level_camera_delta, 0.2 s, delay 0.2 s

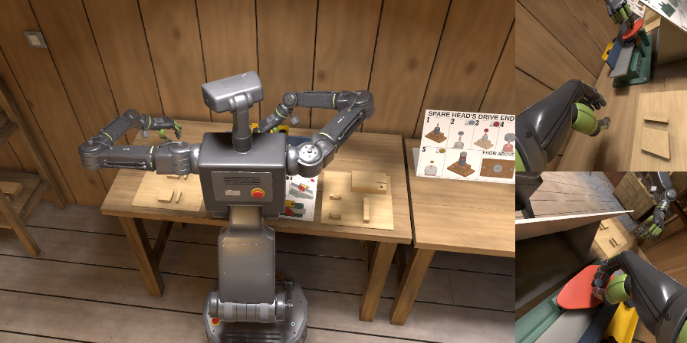R 2 1325 1453, -1 100 0, -97 -1 -25, 13, tips 15 32 124, 24 61 125, 6 59 125, -10 43 56, -22 42 51. L -412 1334 1505, 23 97 12, -86 26 -43, 24, tips 15 -27 124, 21 -66 126, 5 -66 125, -13 -67 121, -27 -68 110. Base. Camera 1501, -2 72 70, 100 3 0

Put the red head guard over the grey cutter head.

R501513501498500502487t501514496i499493497m500494497r500500500l501499500 L500500500500500500501t500500500m500500500r500500500l500500500
